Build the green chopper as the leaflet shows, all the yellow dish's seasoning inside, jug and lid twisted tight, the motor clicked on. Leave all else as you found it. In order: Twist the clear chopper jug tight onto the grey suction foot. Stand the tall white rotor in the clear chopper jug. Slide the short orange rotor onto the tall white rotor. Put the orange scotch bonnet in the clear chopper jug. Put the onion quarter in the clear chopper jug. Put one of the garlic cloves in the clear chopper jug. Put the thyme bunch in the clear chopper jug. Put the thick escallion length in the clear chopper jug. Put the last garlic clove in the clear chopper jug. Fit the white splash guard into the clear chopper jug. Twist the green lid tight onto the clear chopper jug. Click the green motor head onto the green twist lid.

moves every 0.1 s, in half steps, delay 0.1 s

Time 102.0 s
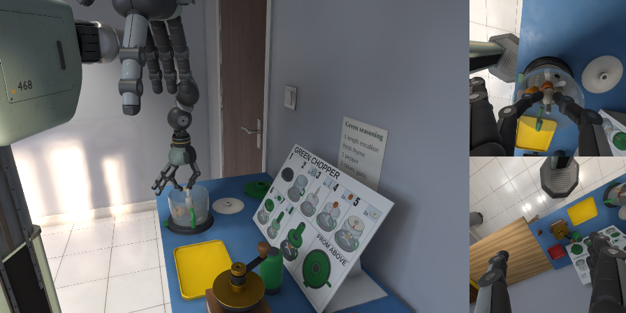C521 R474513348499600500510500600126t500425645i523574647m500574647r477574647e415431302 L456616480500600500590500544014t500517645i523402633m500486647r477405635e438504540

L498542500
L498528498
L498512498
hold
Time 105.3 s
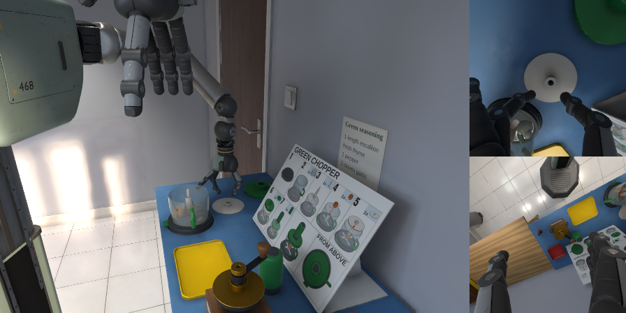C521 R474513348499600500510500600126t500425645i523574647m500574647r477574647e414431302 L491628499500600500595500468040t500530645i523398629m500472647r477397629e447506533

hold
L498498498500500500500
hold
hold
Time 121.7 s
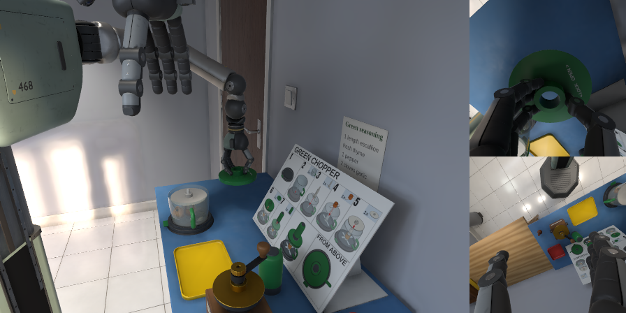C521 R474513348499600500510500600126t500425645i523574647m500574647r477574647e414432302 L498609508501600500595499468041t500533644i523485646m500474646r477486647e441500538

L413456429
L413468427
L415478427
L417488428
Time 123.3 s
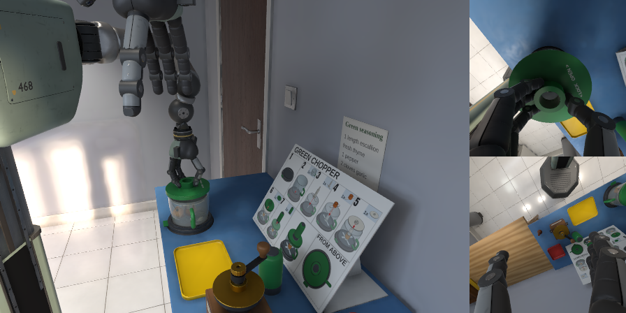C521 R474513348499600500510500600126t500425645i523574647m500574647r477574647e414431302 L459605474500600500595500468041t500533644i523485646m500474646r477486647e441501538

hold
hold
L500498500
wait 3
L496500499
hold
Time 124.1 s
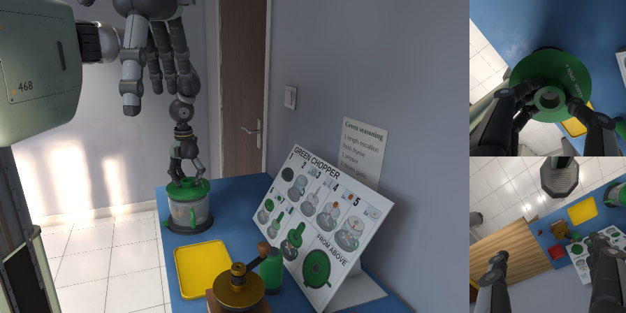C521 R474513348499600500510500600126t500425645i523574647m500574647r477574647e414431302 L459605474500600499595499468041t500533644i523485646m500474646r477486647e441501538

L496504499
L498506498
L498508498
L498510498
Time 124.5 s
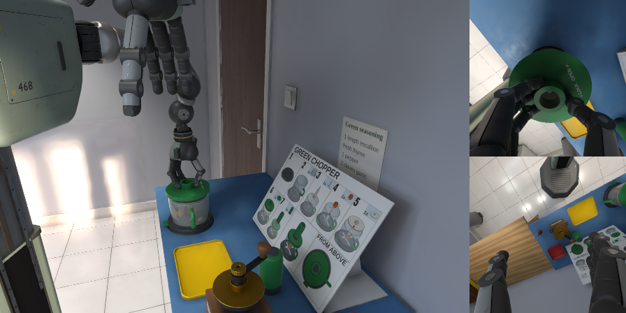C521 R474513348499600500510500600126t500425645i523574647m500574647r477574647e414431302 L459606474500600499595499468041t500533644i523485646m500474646r477486647e442502537

L498510498
L498510498
L498508498
L498508498
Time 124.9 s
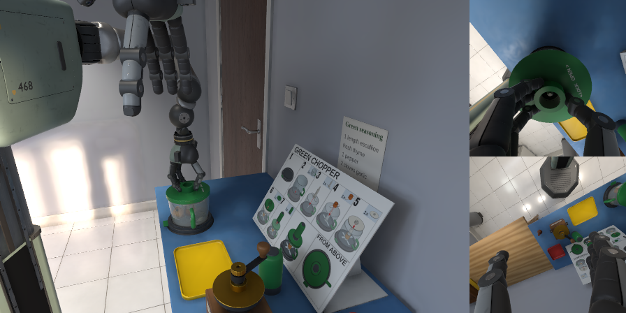C521 R474513348499600500510500600126t500425645i523574647m500574647r477574647e414431302 L459609474500600500595500468041t500533644i523485646m500474646r477486647e442503537

L498508498
L498506498
L496504499
L498498498
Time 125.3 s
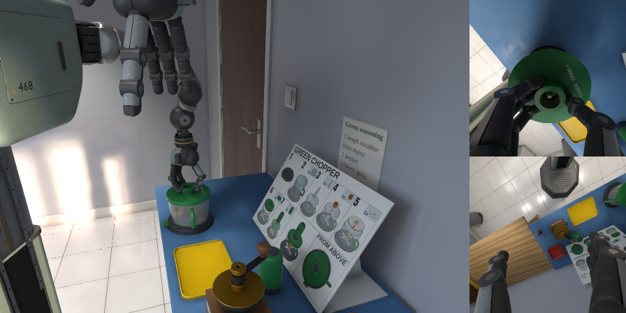C521 R474513348499600500510500600126t500425645i523574647m500574647r477574647e414431302 L459610473500600500595500468040t500533644i523485646m500475646r477487646e443503537

L496498499
hold
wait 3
L496498499500510498500
L496498501500522498500
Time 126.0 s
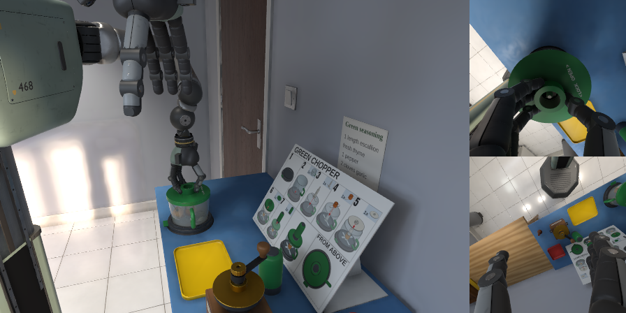C521 R474513348499600500510500600126t500425645i523574647m500574647r477574647e414431302 L459610473500600500595500468040t500533644i523485646m500475646r477487646e443503536

L496498501500532498500
L496498501500536498500
L496498501500540498500
L496498501500542498500
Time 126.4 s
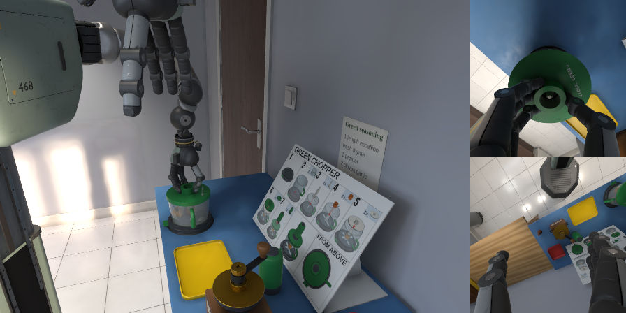C521 R474513348499600500510500600126t500425645i523574647m500574647r477574647e414431302 L459610474499600500586500450040t500533644i523485646m500475646r477487646e443503536

L496498501500540498500
L496498501500540498500
L496498501500542498500
L496498501500542498500e500494502
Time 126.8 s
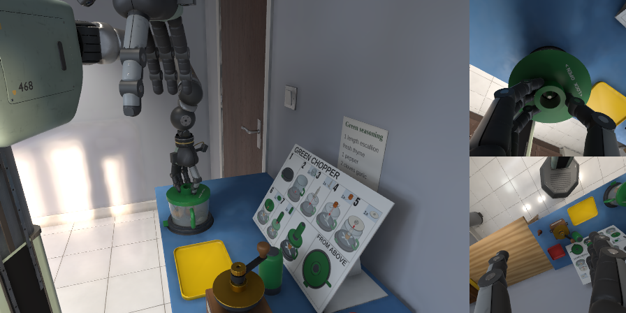C521 R474513348499600500510500600126t500425645i523574647m500574647r477574647e414431302 L459610474499600500566501425041t500533644i523485646m500475646r477488646e443503536

L496498501500540498500
L496498501498536498500t500459482i500523489m500524491r500520490
L496498501498530498500
L496498501500520498500
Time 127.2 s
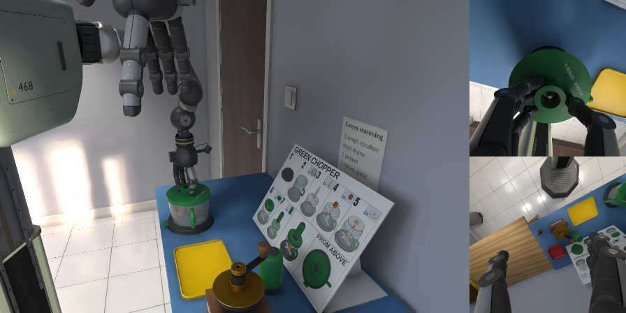C521 R474513348499600500510500600126t500425645i523574647m500574647r477574647e414431302 L459611474500600500548500412041t500533644i523485646m500475646r477488646e443503536

L496498501500516498500
L496498501498516498500
L496498501498516498500
L496498501500516498500
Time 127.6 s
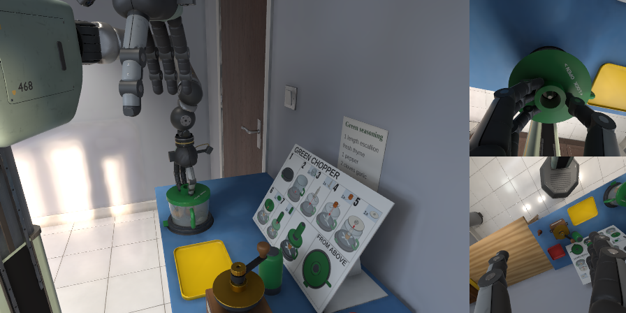C521 R474513348499600500510500600126t500425645i523574647m500574647r477574647e414431302 L459611474500600500542500409041t500534644i523485646m500475646r477488646e443503537

L496498501500516500500
L496498501500516500500
hold
L496498501500514498500
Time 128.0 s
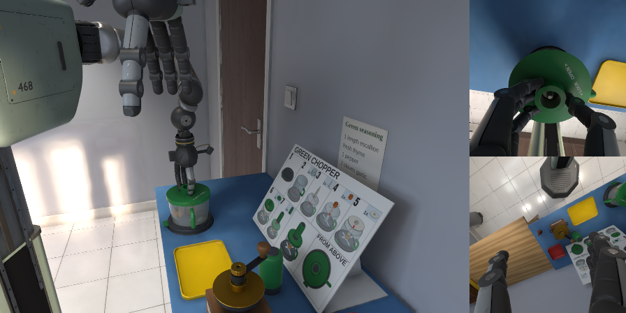C521 R474513348499600500510500600126t500425645i523574647m500574647r477574647e414431302 L459611474499600500538500408041t500534644i523485646m500475646r477488646e443503536

L496498501498514498500
L496498501498516498500i500524489r500519491
hold
L498498500500500500500
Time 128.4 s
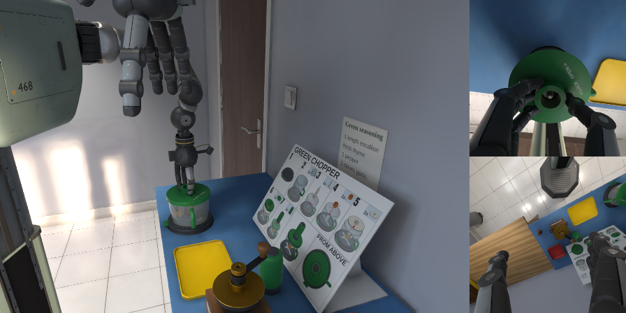C521 R474513348499600500510500600126t500425645i523574647m500574647r477574647e414431302 L459611474500600500536500407041t500534644i523485646m500475646r477488646e442503537

hold
hold
hold
hold
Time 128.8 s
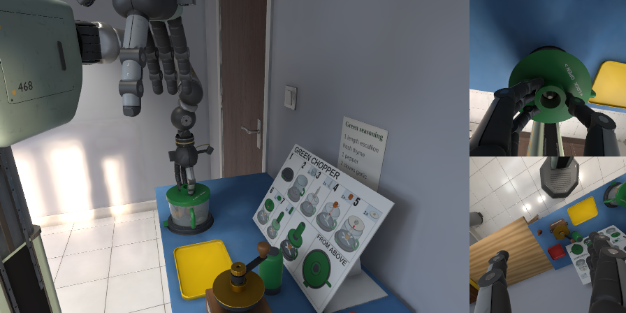C521 R474513348499600500510500600126t500425645i523574647m500574647r477574647e414431302 L459611474499600500539500408041t500534644i523485646m500475646r477488646e443503536

Lt500460484i500522490m500523492r500518492
Lt500480495i500511496m500511497r500509497
L498496500t500501500i500501500m500501500r500500501
Li500499500m500499500r500499500
hold
Lt500499500i500499500m500499500r500498500
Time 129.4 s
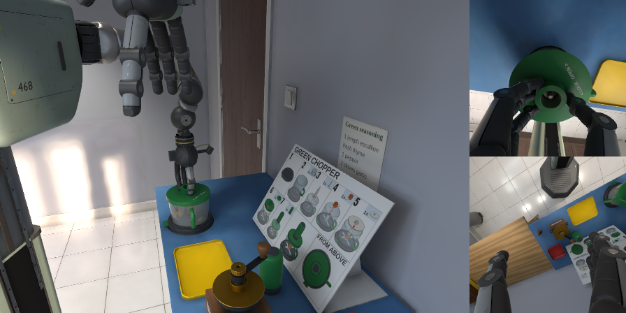C521 R474513348499600500510500600126t500425645i523574647m500574647r477574647e414431302 L459610474499600500538500407045t500537645i523484647m500474646r477488646e443503537

Lt500500499i500499500m500499500r500497500
Lt500504500i500494500m500495500r500492500
L498496500t500509500i500486499m500490500r500483500
L498490498t500511500i500481499m500490500r500476499
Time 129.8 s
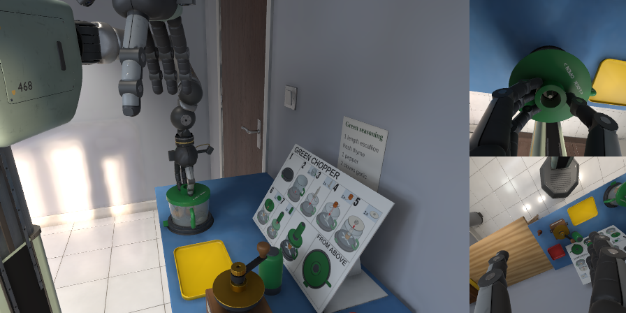C521 R474513348499600500510500600126t500425645i523574647m500574647r477574647e414431302 L459610474500600500537500407048t500538644i523482647m500472646r477485646e442503537

L499480496t500501500i500490500m500499500r500486500
L509464484500498500500t500501500i500493500m500499500r500491500
L520454468500496500500t500502500i500494500m500497500r500494500
L540462443500492500500t500507500i500491500m500492500r500492500
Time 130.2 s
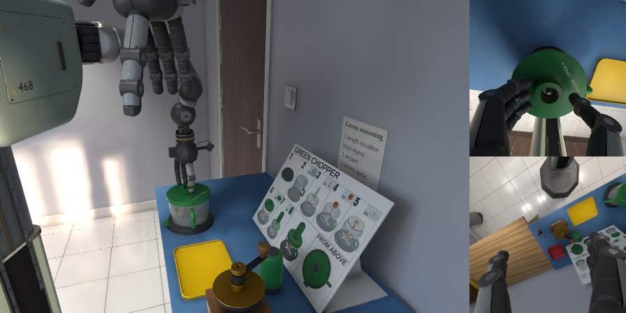C521 R474513348499600500510500600126t500425645i523574647m500574647r477574647e414431302 L461605472500600499538499407060t500544645i523467646m500466646r477466646e445500535

L555480424500488500500t500510500i500489500m500490500r500490500
L570492409500486500500t500512500i500488500m500488500r500489500
L573502403500486500500t500508500e583494403
L574506398500486500500t500504500m500495500e576500396
